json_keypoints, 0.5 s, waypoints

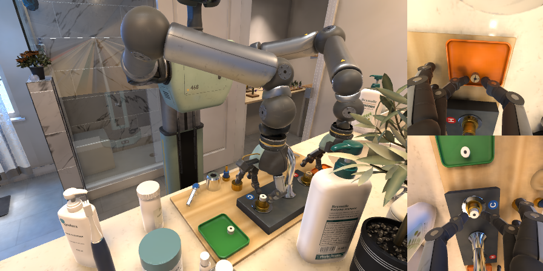R 557 -90 84, -3 0 -100, -100 2 3, 22, tips 0 -22 145, 23 80 144, 0 18 147, -23 80 144. L 565 219 37, -4 1 -100, 100 -2 -4, 21, tips 0 20 145, 23 -80 144, 0 -18 147, -23 -80 145. Base. Camera 863 -468 467, -77 48 -41, 53 85 -1
{"right": {"points": [561.4, -89.9, 204.0, 578.4, -90.4, 83.4, 536.4, -89.6, 84.8], "thumb": [0.0, -22.0, 144.8], "index": [23.0, 80.0, 143.8], "middle": [0.0, 17.7, 146.6], "ring": [-23.0, 80.1, 144.0]}, "left": {"points": [569.4, 218.2, 156.7, 585.0, 218.7, 36.0, 544.1, 219.7, 37.7], "thumb": [0.0, 20.2, 144.8], "index": [23.0, -79.5, 144.5], "middle": [0.0, -18.5, 146.6], "ring": [-23.0, -79.6, 144.7]}, "base": [0.0, 0.0, 0.000]}

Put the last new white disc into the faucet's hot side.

{"right": {"points": [561.6, -89.8, 206.4, 581.9, -90.4, 85.7, 533.5, -89.5, 87.3], "thumb": [0.0, -23.9, 144.8], "index": [23.0, 100.8, 130.8], "middle": [0.0, 21.5, 146.6], "ring": [-23.0, 101.3, 130.0]}, "left": {"points": [568.7, 217.9, 159.1, 587.6, 218.3, 38.2, 540.0, 219.4, 40.2], "thumb": [0.0, 23.4, 144.7], "index": [23.0, -101.8, 130.3], "middle": [0.0, -21.6, 146.5], "ring": [-23.0, -101.2, 130.5]}, "base": [-0.1, 0.1, 0.000]}
